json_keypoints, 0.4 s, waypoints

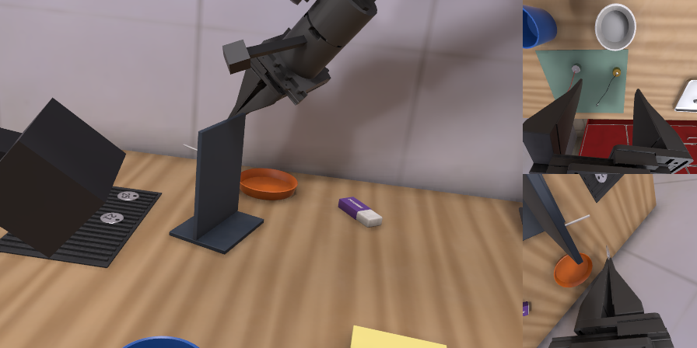R 455 -239 904, 59 -22 -78, 77 -12 62, 0. L 398 293 929, -1 -3 -100, 3 100 -3, 75. Camera 236 380 1097, 26 -89 -37, -95 -31 9
{"right": {"points": [384.1, -213.1, 997.5, 447.3, -237.8, 898.1, 462.8, -240.3, 910.6]}, "left": {"points": [399.1, 296.7, 1049.1, 399.3, 340.2, 927.6, 396.2, 245.3, 930.7]}}

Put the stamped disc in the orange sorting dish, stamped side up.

{"right": {"points": [336.8, -226.1, 952.9, 419.3, -272.1, 878.2, 431.1, -272.8, 894.4]}}
